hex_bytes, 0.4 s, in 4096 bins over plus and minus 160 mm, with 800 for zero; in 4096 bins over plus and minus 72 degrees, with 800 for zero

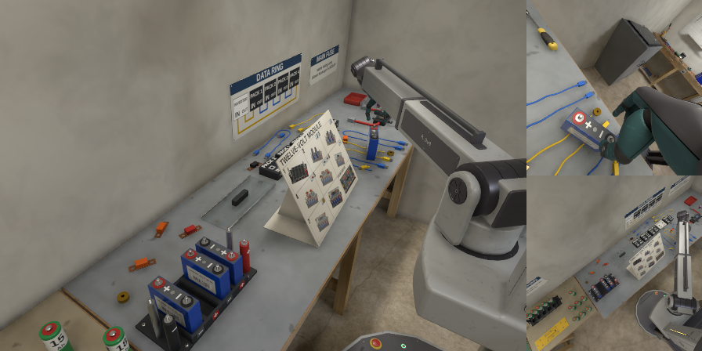R 472 595 1325, -10 99 2, 97 10 -24, 28, tips 15 16 122, 15 80 123, 6 36 87, -9 32 78, -18 32 70. Base. Camera 762, 0 55 83, 100 0 0

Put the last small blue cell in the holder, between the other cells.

86D82F9D4800800800B40800800800800800800800800800800800800800800800800800800
